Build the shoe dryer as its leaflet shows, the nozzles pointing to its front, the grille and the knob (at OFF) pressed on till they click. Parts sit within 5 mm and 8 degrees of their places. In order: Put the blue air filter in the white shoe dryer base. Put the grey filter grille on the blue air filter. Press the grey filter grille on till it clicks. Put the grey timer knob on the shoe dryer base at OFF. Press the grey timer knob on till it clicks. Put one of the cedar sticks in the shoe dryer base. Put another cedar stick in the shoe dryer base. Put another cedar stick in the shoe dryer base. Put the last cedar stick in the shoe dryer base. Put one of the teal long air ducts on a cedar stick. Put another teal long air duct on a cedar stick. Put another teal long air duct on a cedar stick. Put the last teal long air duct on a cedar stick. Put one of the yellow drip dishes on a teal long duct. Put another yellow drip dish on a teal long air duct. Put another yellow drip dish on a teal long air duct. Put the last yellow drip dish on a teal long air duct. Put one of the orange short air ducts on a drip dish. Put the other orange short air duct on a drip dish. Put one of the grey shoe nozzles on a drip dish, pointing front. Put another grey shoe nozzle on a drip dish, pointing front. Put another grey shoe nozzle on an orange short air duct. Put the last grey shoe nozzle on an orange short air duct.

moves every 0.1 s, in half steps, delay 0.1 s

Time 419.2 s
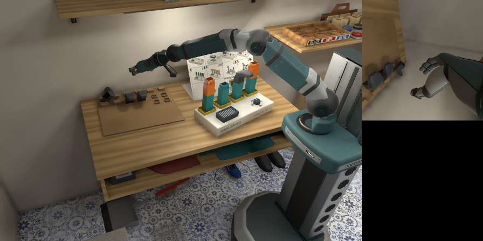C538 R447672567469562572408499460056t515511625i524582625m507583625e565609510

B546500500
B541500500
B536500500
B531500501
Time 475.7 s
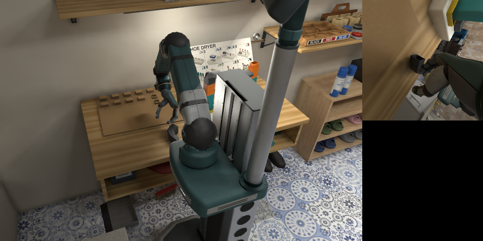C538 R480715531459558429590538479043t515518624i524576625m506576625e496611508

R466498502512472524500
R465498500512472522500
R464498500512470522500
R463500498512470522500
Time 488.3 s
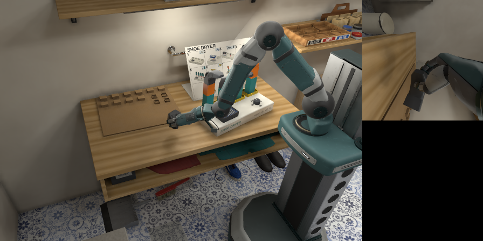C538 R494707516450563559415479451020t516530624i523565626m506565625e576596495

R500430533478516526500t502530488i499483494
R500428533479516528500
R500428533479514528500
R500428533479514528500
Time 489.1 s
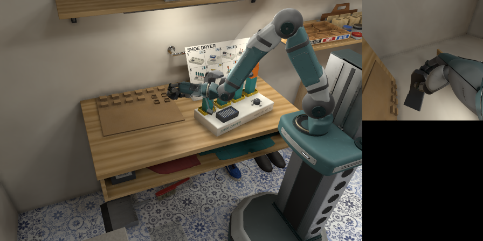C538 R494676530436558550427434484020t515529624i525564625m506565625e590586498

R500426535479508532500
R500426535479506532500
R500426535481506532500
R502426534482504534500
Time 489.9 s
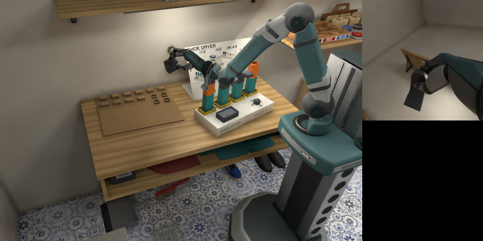C538 R493643543416536540466407513020t515529624i525564625m506565625e599582499

R500434533485498531500
R501452526490498524500
R501466516493498516500
R501482508
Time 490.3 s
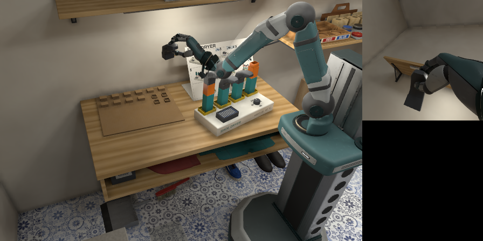C538 R492629549409522535485404522020t515529624i525564625m506565625e600581501

R501494504501500504500
hold
R500502502500500500500
hold
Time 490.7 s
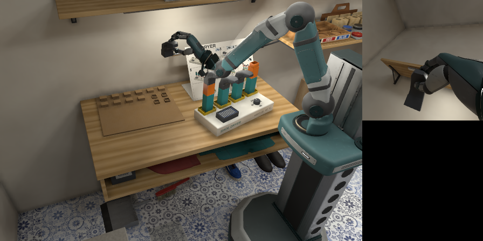C538 R492629550408521535487403522020t515529624i525564625m506565625e600582501

hold
hold
B496500500
B489500500
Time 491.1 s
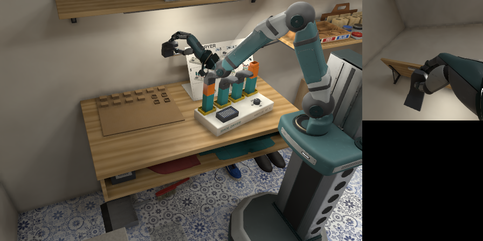C538 R492629550409521535486403522020t515529624i525564625m506565625e600581501

R502498500 B480500500
B472500501
B465500501
B458500501
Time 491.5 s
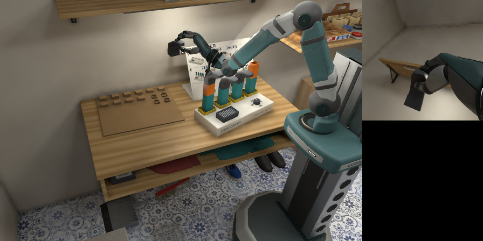C538 R501629553408521534486403522020t515529624i525564625m506565625e607581504

B451500501
B445500502
B440500502
B436500502
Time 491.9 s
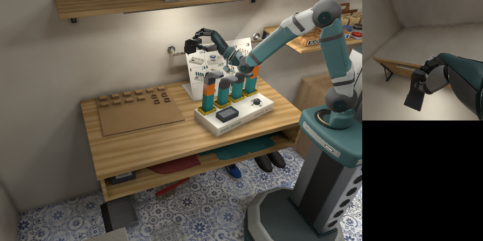C538 R521629560408521534486403522020t515529624i525564625m506565625e626581511

B433500501
B431500501
B429500502
B428500502
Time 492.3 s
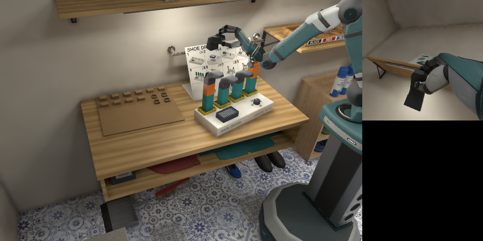C538 R552629571408521534486403522020t515529624i525564625m506565625e660581524

B429500502
B430500502
B432500502
B436500502
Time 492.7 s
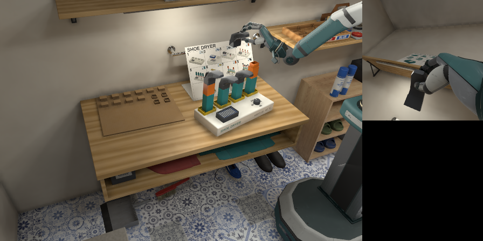C538 R580629582408521533486403522020t515529624i525564625m506565625e688581535

B440500501
B444500501
B450500501
B457500501
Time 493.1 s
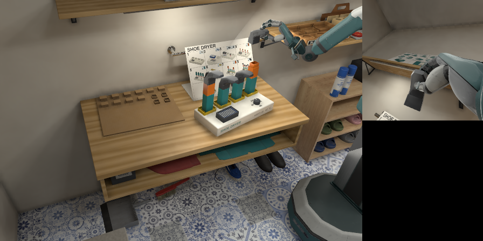C538 R600629590408521533486403522020t515529624i525564625m506565625e706581542

Rt504530488m499484493 B464500501
B471500501
B478500501
B486500500
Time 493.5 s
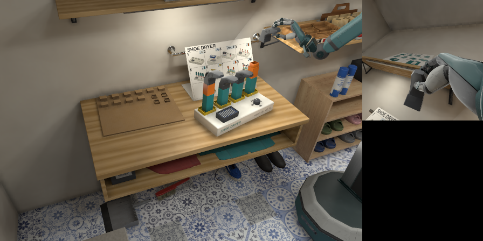C538 R613629595408521533486403522020t515529624i525564625m506565625e721581548

hold
hold
hold
hold
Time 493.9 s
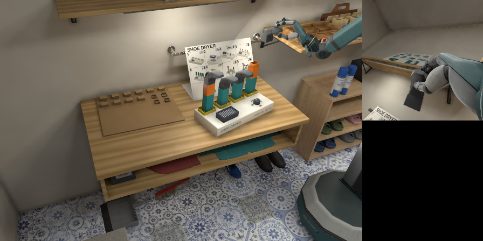C538 R615629595408521533486403522020t516529624i525564625m506565625e724581549

hold
R493516497
R485536495498498500500
R474558492498496500500
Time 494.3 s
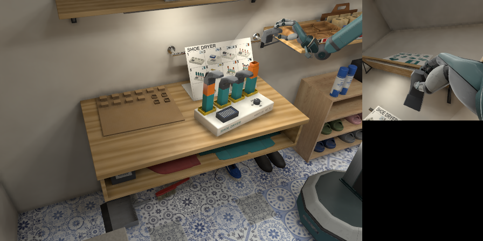C538 R614632595408521532486404522020t516529624i525564625m506565625e721583550

R468572489498494500500
R465580488498494500500
R470578489498494500500
R476558492498496500500
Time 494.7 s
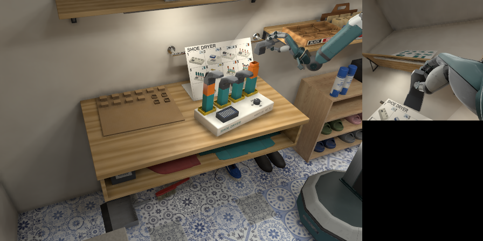C538 R607649593406521528485404523020t516529624i525564625m506565625e708592555

R483538493
R493520495500498500500
hold
hold
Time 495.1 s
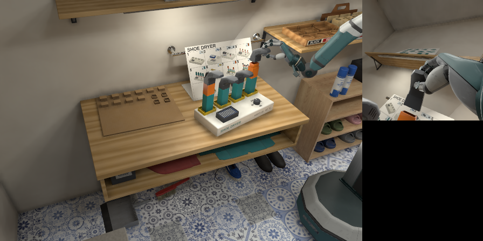C538 R605654592406521527485404524020t516529624i525564625m506565625e703596556

R500498500
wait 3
R500498498
hold
R500500500
hold
Rt503530488i496483493
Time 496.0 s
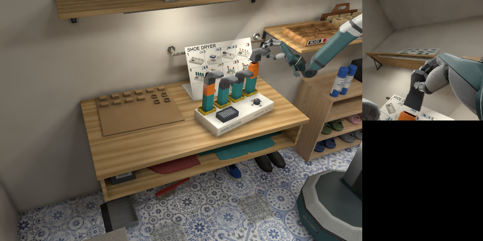C538 R605654592406521527485404524020t516529624i525564625m506565625e703596556

R504504497501500506500
R509514494504500513500
R509520494507500515500
R505518495506500511500
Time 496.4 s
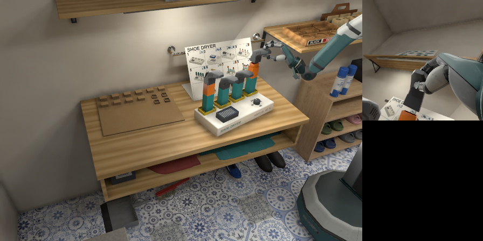C538 R606656591405514527492403521020t516529624i522564625m505565625e700600557

R506516497503500508500
R506512497504500510500
R502510500503500508500
R496504501
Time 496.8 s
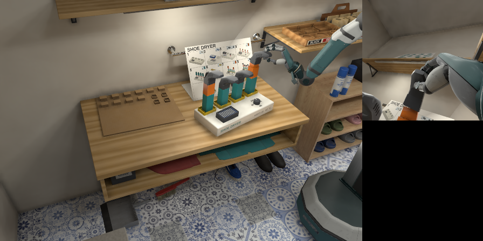C538 R607658590404507527498402518020t516529624i522564625m505565625e696604559

R496502501
R496500501498500498500t502530488i499483494m500485493
R494498503497500492500
R492496503496500489500
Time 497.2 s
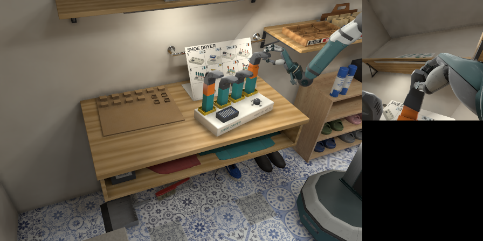C538 R606659591404508527497402519020t515529624i523564625m506565625e696605559

R492496503493500485500
R494496503493500485500
R496498501496500489500
R498498500
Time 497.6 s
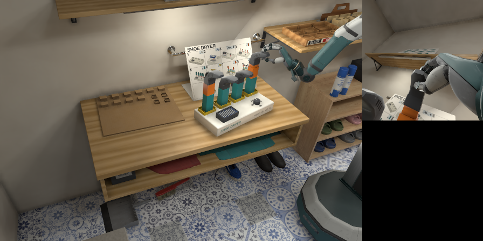C538 R605658591405519527487404523020t515529624i523564625m506565625e699600557

R500500500
hold
hold
R500508500
R500516500
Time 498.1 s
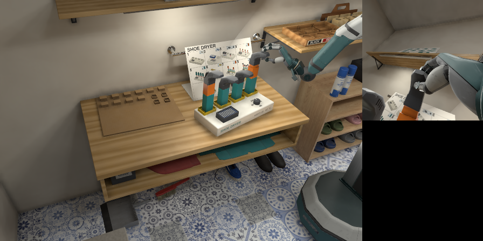C538 R604658591406520526486404523020t515529624i523564625m506565625e700599557

R500520500
R500518500
Rt501530488
hold
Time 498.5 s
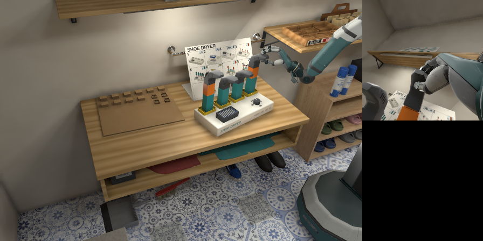C538 R604662591406520527486404523020t515529624i523564625m506565625e698602558

hold
hold
R500500500t500516496i499492498m500492497
Rt501500500i500499500m500499500
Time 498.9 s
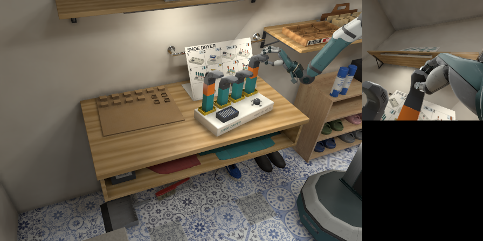C538 R604662591406520526486404523020t514529624i523564625m506565625e698602558

Rt500498500i500502500m500502500
Rt500497500i500504500m500504500
Rt500490500i500511500m500510500
Rt500486500i500513500m500513500
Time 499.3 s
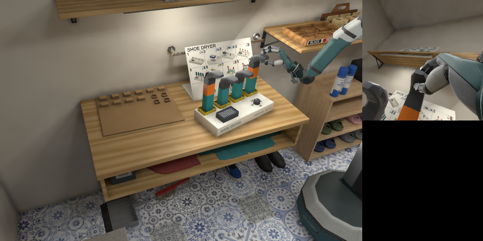C538 R604662591406520526486404523026t515526624i523566625m506568625e698602558

Rt501490500i500509500m500508500
Rt501496500
Ri501500500
hold
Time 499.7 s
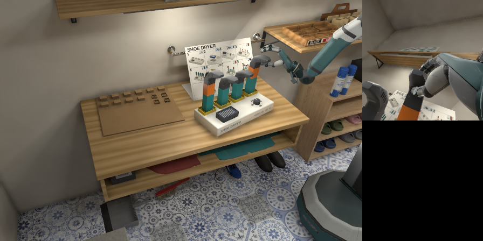C538 R604662591406520527486404523049t515515624i523578625m506579625e698602558

hold
hold
R510500498
R523496494
